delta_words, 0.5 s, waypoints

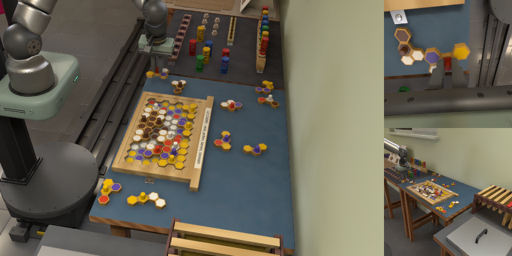R -77 714 1103, 2 99 14, -99 0 14, 11. Base. Camera 779, 4 67 74, 100 -6 0

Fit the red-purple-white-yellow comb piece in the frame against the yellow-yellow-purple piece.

R right 30 up 8 near 105 ccw 43 close 11 B500500500
